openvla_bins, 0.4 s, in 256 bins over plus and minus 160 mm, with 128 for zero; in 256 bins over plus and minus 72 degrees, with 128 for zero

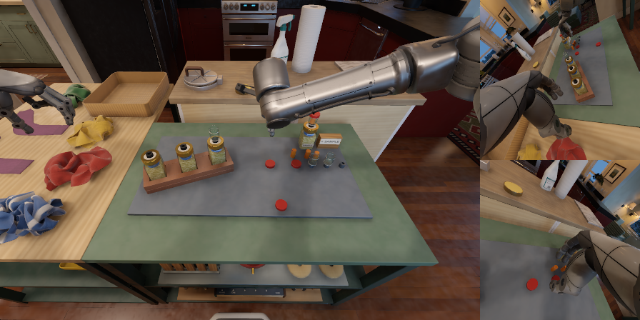R 119 -110 657, 1 67 74, 57 -62 55, 49, tips 13 18 134, 26 83 135, 7 83 135, -11 44 71. L -478 -90 496, 0 69 72, -85 39 -37, 67, tips 12 -9 134, 25 -93 136, 7 -93 135, -11 -43 71. Base. Head 0 46. Camera 600, 0 -69 -72

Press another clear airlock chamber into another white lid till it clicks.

201 148 148 127 127 128 120 128 128 128 128 128 128 128 128 128 128 128 128 128 128 128 128 128 128 167 128 128 128 128 128 128 128 128 128 128 128 128 128 128 128 128 128
